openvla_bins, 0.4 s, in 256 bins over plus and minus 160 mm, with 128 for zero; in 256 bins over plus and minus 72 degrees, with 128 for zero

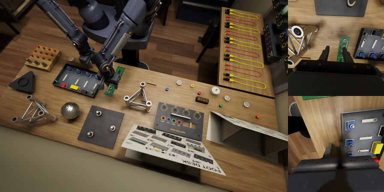R -356 -216 938, -4 40 92, -32 86 -39, 25. L -187 -60 803, -3 40 91, -95 -28 10, 43. Base. Camera 858, 3 -40 -92

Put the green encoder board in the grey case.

195 160 110 128 128 128 57 209 126 113 128 127 127 99 128 128 128
